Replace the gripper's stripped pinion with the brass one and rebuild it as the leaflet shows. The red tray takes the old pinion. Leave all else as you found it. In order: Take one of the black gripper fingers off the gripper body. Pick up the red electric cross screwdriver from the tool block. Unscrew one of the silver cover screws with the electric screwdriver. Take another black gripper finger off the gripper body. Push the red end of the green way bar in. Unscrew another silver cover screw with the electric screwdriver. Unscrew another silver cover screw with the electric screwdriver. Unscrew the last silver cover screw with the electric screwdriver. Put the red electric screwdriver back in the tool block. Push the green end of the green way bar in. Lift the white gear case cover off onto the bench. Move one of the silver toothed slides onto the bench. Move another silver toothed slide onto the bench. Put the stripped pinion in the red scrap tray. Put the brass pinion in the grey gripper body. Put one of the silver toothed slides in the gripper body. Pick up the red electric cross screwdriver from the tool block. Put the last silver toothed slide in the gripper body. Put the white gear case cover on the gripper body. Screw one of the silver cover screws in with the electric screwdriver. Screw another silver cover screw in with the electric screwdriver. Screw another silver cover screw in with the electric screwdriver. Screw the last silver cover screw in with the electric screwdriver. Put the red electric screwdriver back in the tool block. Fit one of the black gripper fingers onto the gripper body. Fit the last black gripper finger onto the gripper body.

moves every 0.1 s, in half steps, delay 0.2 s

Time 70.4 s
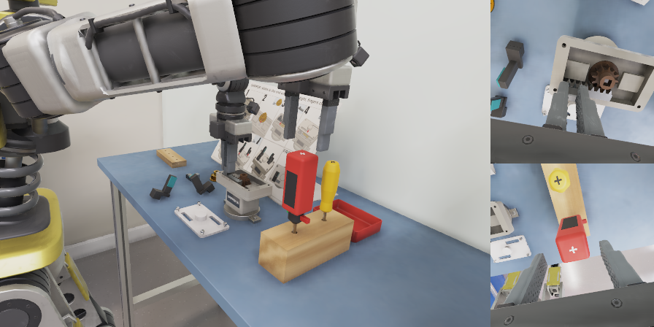C520 R527542388500600500560500420066e509497319 L493577443500600500560500420011e444497490

R460502573505500494500e515482548 L475480518e477480520
R454502583506500492500e515478561 L454494538e462482539
R452500589507500491500e515480568 L435500553e445486553
R452502589507500491500e514482572 L425502558e433490559
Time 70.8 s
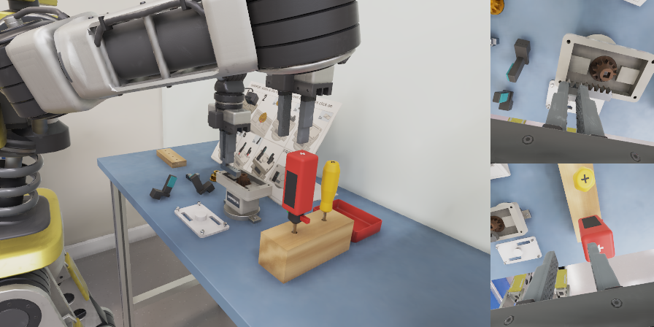C520 R522542398503600502560500420038e511495326 L491571444500600500560500420011e442494492

R454514586507500491500e510488574 L420502562e425492558
R455526582507500491500e507494575 L420502562e420496556
R461548571507500491500 L422504563e413500551
R467566561507500491500 L423508561e413506545
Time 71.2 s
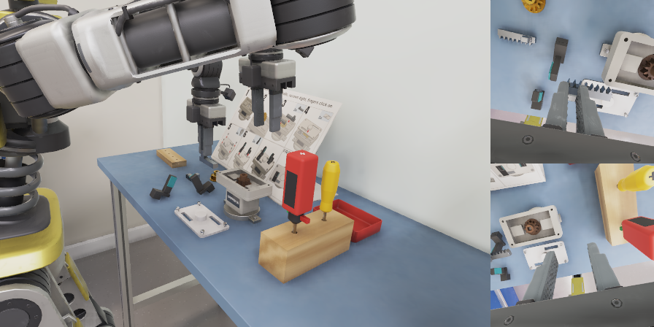C520 R511543417510599507560500420038e514491341 L476572456501600500560500420011e428492504

R474578551507500491500 L431526555e420516539
R478582544508500493500 L440548547e439528528
R483574535507500495500 L462572529e473536517
R487554526505498494500 L486584512e505552509
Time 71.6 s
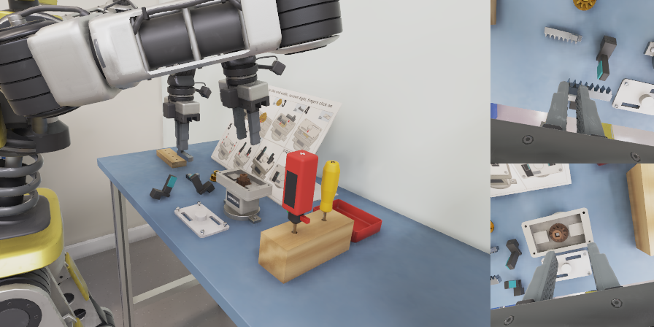C520 R504556431517598512560499420038e515494355 L459574469501600500560500420011e409493514

R494530513 L499578502e516558505
L500562500
L500540500
L500524500
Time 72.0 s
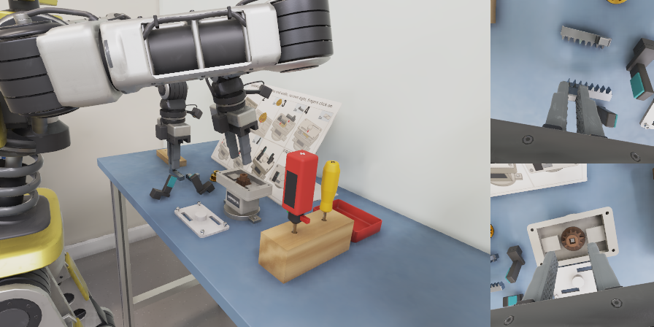C520 R501568436521597515561500420038e515499362 L454589473500600500560500420011e407503516

L500512500
L500504500500500500521
hold
hold
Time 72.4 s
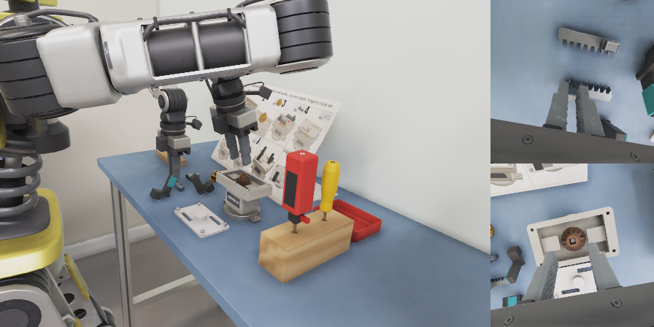C520 R501568436521597515561500420038e515500362 L454597473500600500560500420011e409507516

hold
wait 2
R505524504 L500476500500500500506
R511548506 L504452501
R509552505 L525450510
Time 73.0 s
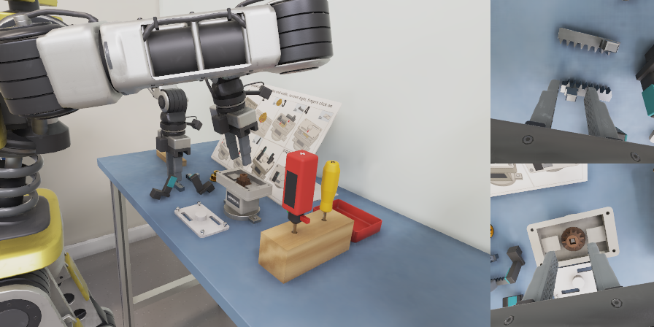C520 R501569436521597516561500420038e515500362 L454597473500600500560500420032e409507516

R508540503 L549464521
R505522504 L569480529
R502508501500500500462 L578492534e540496486
L582498535e544502484
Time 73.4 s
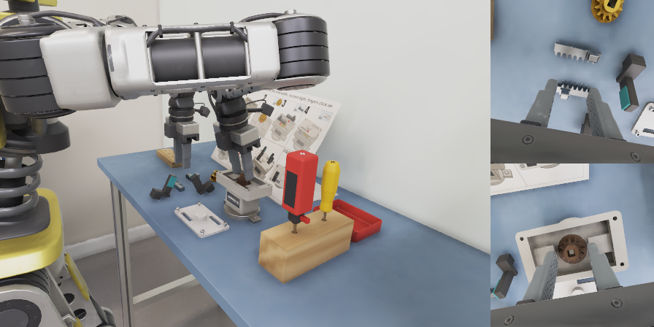C520 R503578437521597515561500420038e516505364 L459588475500600500560500420038e408503516

L579498532e542504482
L566498527e537504483
R500500500 L549498521
L527498511
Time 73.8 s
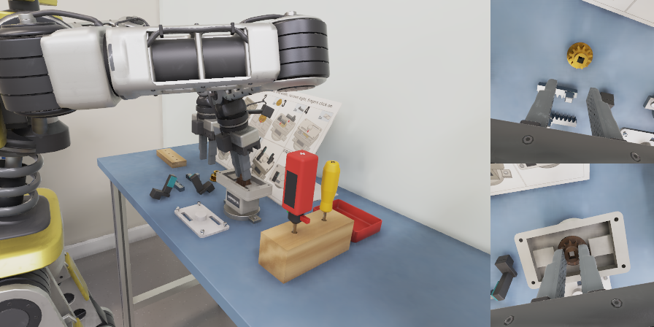C520 R503579438521597515561500420017e516505364 L478587483500600500560500420038e417504513

L508500503
hold
hold
R500496500 L500526503
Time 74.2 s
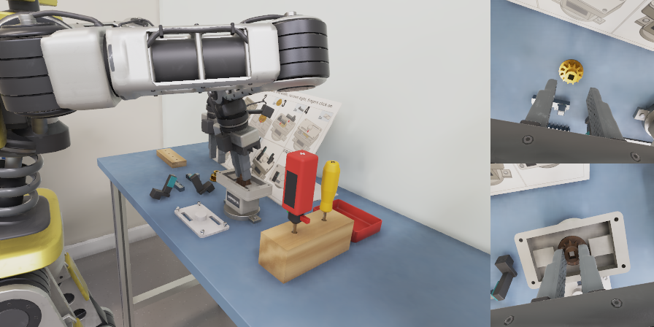C520 R503579438521597515561500420017e516505364 L483587485500600500560500420038e421504511

R500490500 L501550506
R502482501 L500554503
R500474500 L500542503
R500466500 L500524500
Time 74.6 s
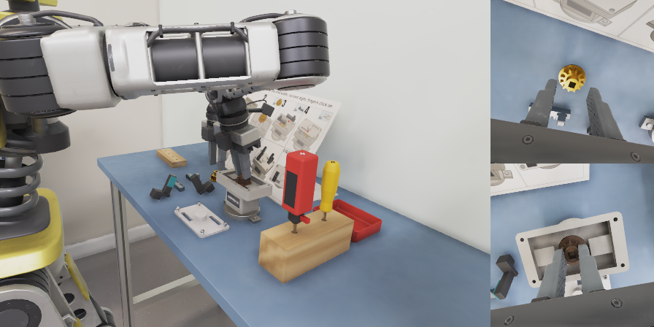C520 R503578438521597515561500420017e516505364 L483592486500600500560500420038e422507511

R506464499 L500508500500500500462
R527478496
R555494492
R578504488
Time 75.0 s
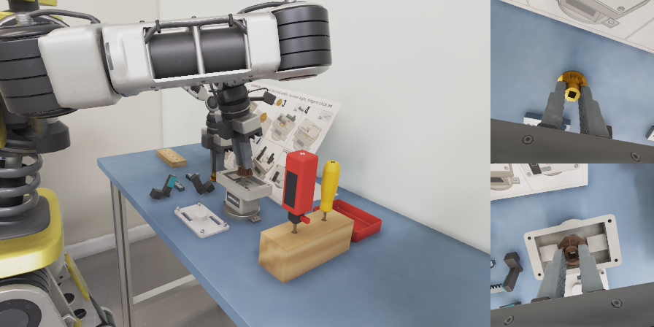C520 R504571438521597515561500421017e515502363 L483598486500600500560500420017e423511510

R591506485
R595504484
R596504485
R595504486
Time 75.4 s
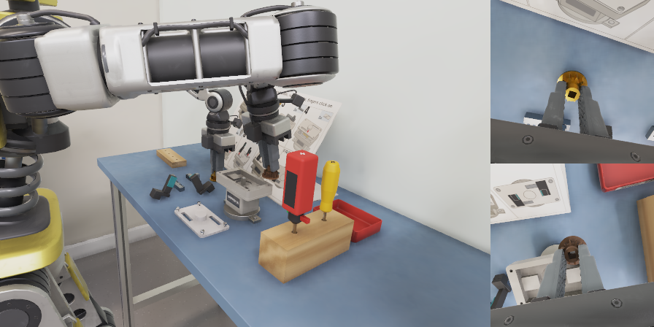C520 R521572435520597515561500420017e516503357 L483598486500600500560500420017e423511510

R594506485
R591514485
R591522485
R587534487
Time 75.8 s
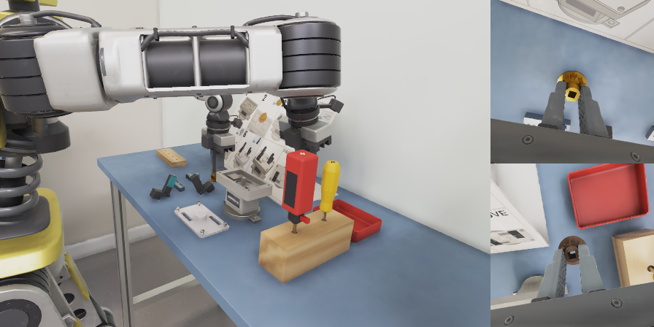C520 R539573432520597515561500420017e517506354 L483598486500600500560500420017e423511510

R581542488
R567540490
R547532492
R525518497
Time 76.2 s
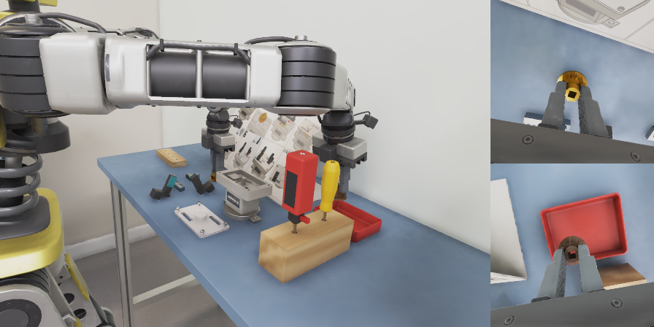C520 R560581429520597515561500420017e517512357 L483598486500600500560500420017e423511510

hold
hold
hold
R500520497 L500474497
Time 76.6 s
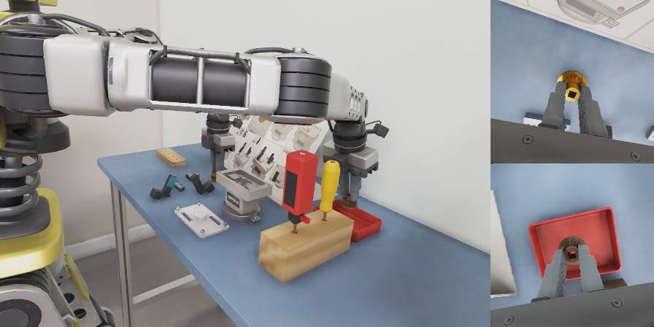C520 R565584429520597515561500420017e517516360 L483598486500600500560500420017e423511510

R501540496 L503448492e494466501
R500550497 L510428477500498500500
R500544500e497516510 L516418461500496500500
R500534500 L520416449500494500500
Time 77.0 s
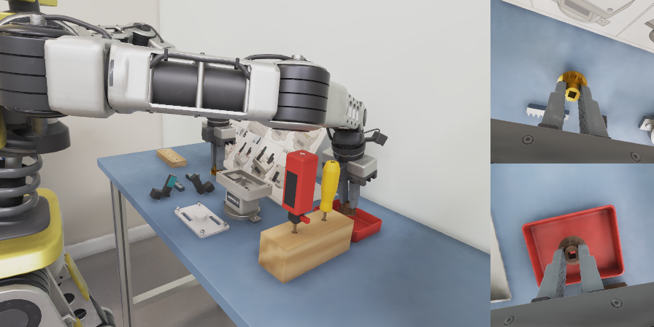C520 R565590428521597515561500420017e516518361 L484591485500600500560500420017e423508510

R500520500 L522422441500494500500
R498512499 L527440427500494500500
R498504499500502500513 L534460415500494500500e551476456
L537482409499494502500e561488446
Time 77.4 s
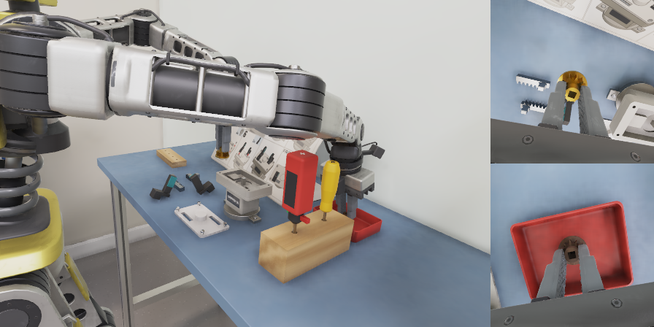C520 R565596428521597515561500420017e516521362 L488574473500600500563500423017e426499507

R500502500500500500500 L539496406e562500442
L538506405498496499500e560506438
L536512406500494497500e555512437
L531514422e546512442
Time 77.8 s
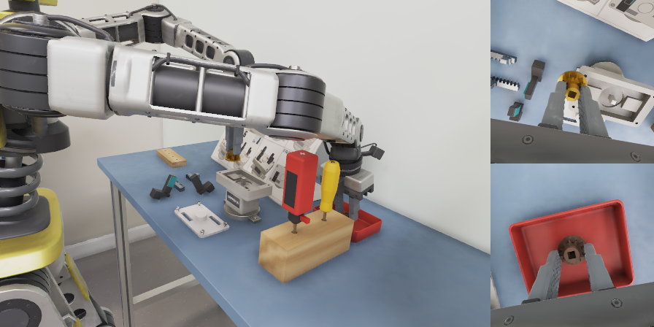C520 R565597428521597515560500420030e516521362 L497570454499600500566500425017e439496496

L523514442500498500500e533510452
L512508469
hold
L502498501
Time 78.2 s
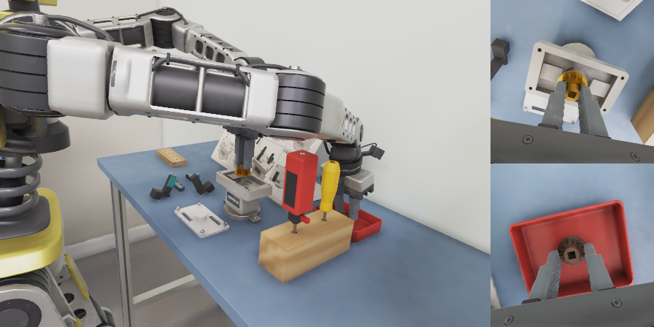C520 R565597428521597515560500420030e516521362 L503573438500600500568500427017e449499483

R500500500
hold
L500504500
L499506502
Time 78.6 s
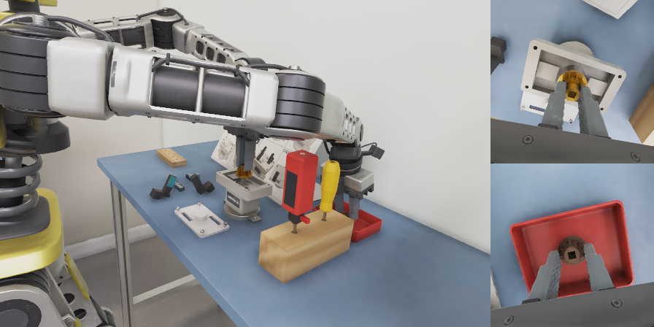C520 R565596428521597515560500420030e516521362 L503573438500600500568500427017e450499482

L499508502
L500508500
L500510500
L500510500
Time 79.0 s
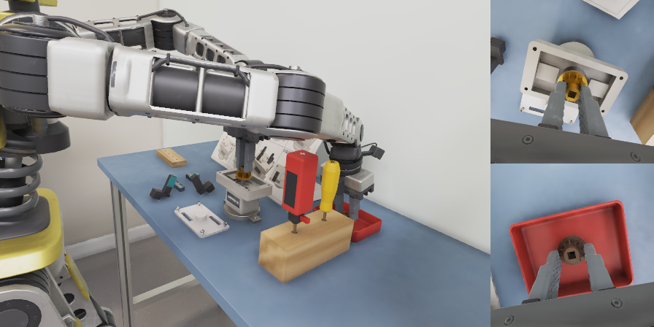C520 R565597428521597515560500420030e516521362 L503575438500600500568500427017e450500483

hold
hold
hold
L500506500
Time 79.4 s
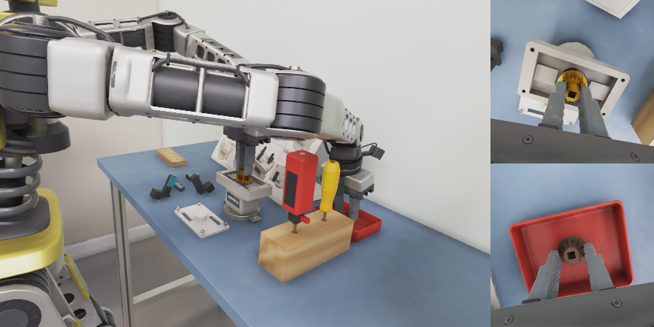C520 R565597428521597515560500420030e516521362 L503576438500600500568500427017e450501482

L500512500
L500516500
L500514500500500500521
L500508500
hold
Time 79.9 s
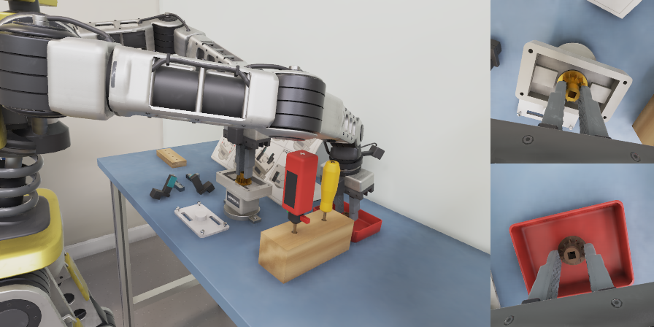C520 R565597428521597515560500420030e516521362 L503578438500600500568500427017e450502482

hold
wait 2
R500470500 L496472502500500500494
R500438500500500500536 L488448508
R498412499499500502500 L461456530500502500500e466460539
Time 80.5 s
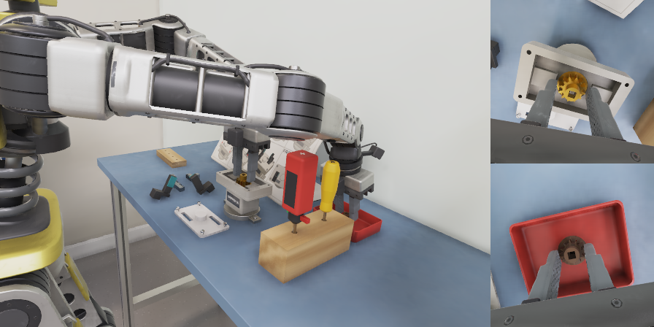C520 R565597428521597515560500420030e516521362 L503580438500600500568500427038e450503482

R498404499496500505500 L430482552500504500500
R498398499497500508500 L416496564500506500500
R496398499495500509500 L415500562500506500500
R492398491494500508500 L415500562
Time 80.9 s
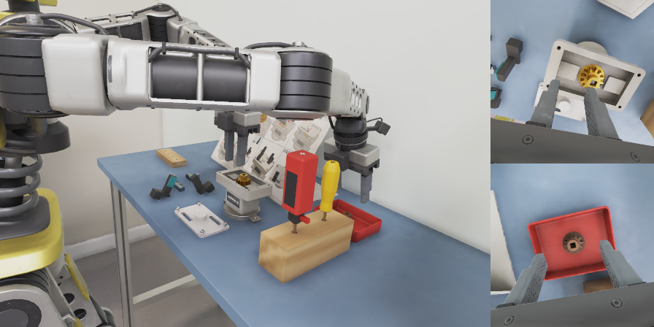C520 R565580428520597514560500420066e517513360 L495572444500600500567500426032e443496490

R481402482494498508500 L415502562500504503500e421492560
R461420462493500509500 L416514561500506503500e421498555
R445442441493500509500 L420526559500506500500e420508549
R435462428494500508500 L424544554500506500500
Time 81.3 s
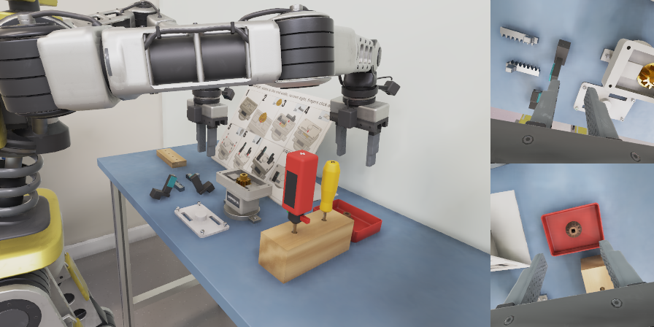C520 R563558426514598511561500420066e516503359 L476572458500600500565500424032e427494505

R427472424494500508500 L433556549
R426478423494500508500 L446556539500504503500
R426480423495500509500 L461546530
R426480423494500511500e478492421 L478526515500502500500
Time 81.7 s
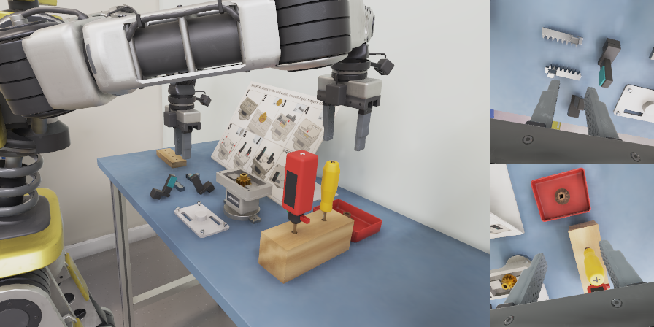C520 R549548412508599506561500420066e515497343 L460581469501600500561499421032e410498514

R429478425493500509500e475490429
R439482436494500508500e478496441
R453488450495500506500e482502455
R473494473
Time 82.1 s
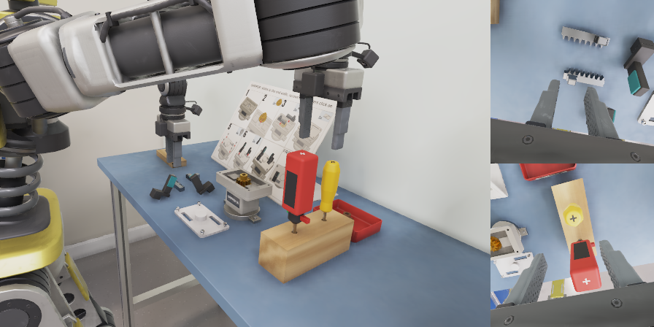C520 R534543395503600502561500421066e511495326 L454587473500600500560499420032e405502517

R489498491
hold
hold
R500522497503500500500 L500524500
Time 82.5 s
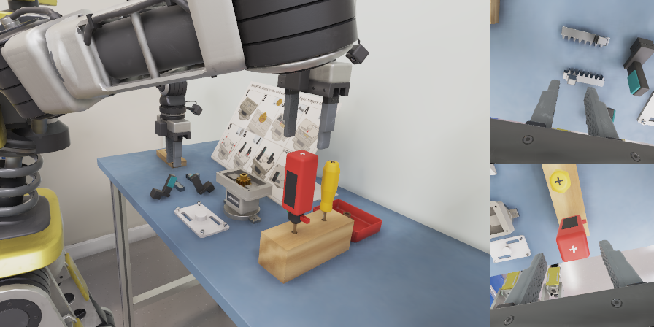C520 R527541388501600500561500421066e508495319 L454587473500600500560500420032e405501517

R497544495504500498500 L500546500
R498558496 L500552500
R500560500 L500540500e507532501
R499560502 L499524502e498526503
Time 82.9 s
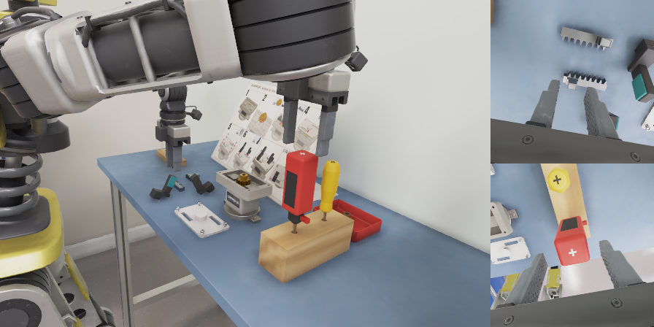C520 R527545388501600501561500421066e508497317 L454592473500600500560500420032e407504517

R500558500 L499508502500500500468e496512502
R500554500 L500500500
R500544500e503508505
R500526500
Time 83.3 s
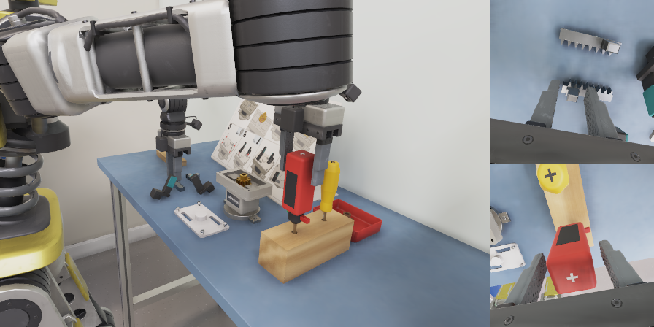C520 R527558388501600502561500421066e509502317 L454598473500600500560500420020e407509517

hold
hold
R500498500500500500460
R500500500500500500460
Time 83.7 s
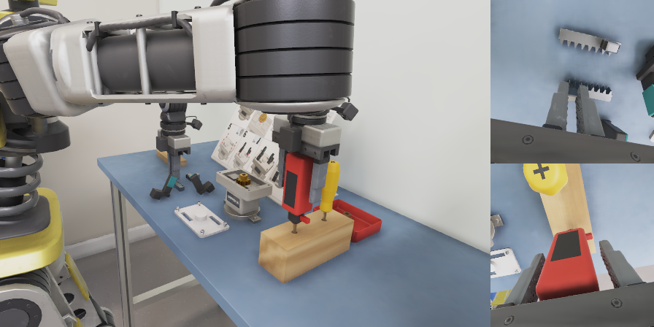C520 R527564388501600502561500421066e509503317 L454597473500600500560500420011e408509517

R500500500500500500460
R500500500500500500490
R500500500500500500490
R500500500500500500490
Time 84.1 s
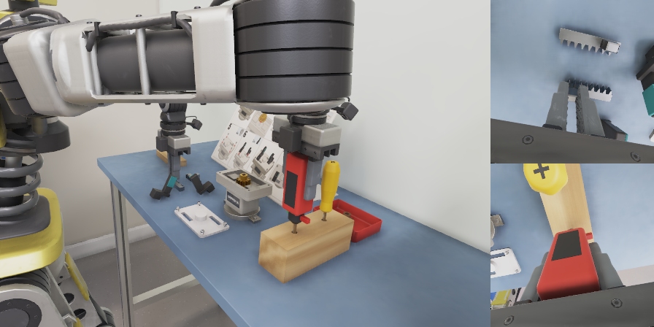C520 R527564388501600502561500421042e509503317 L454597473500600500560500420011e408509517

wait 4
R500480500 L500472500
R500458500 L500442500
R500428500 L500416500
R498412499 L504404495
R498416499 L521404483
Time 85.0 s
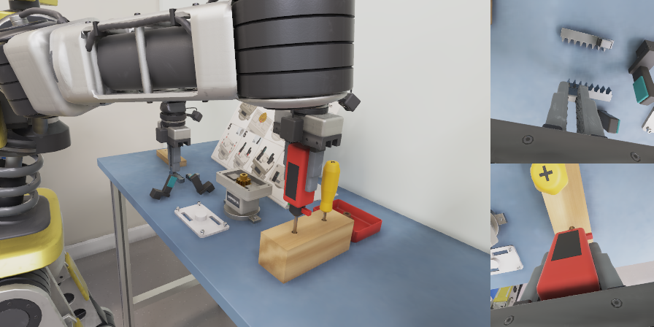C520 R527559388501600501561501421042e509502317 L454589473500600500560500420011e406506517

R498434499 L542420467
R500464500 L565452450e575464467
R502488501 L581480437
L586496430
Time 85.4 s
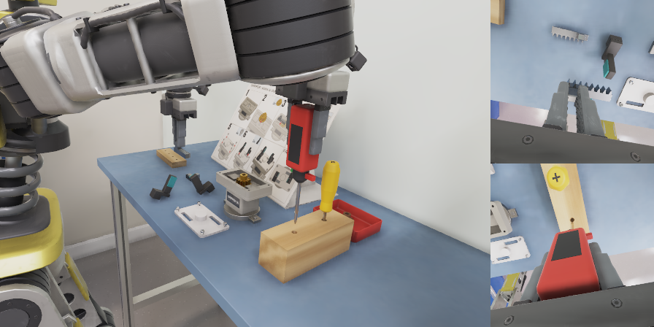C520 R527543387501600502561501421042e508497317 L460571468500600500560500420011e407497516

R500498500 L586502430
L585508432
L582514435e581512434
L572518445
